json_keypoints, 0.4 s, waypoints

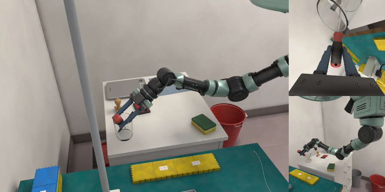R 596 450 133, 44 68 -59, -87 15 -48, 31. Camera 40 1017 742, 51 -67 -54, -81 -58 -5
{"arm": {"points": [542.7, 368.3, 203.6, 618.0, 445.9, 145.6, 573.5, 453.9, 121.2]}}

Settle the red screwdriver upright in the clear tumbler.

{"arm": {"points": [544.4, 365.5, 205.2, 605.2, 446.4, 139.9, 587.8, 449.6, 130.7]}}
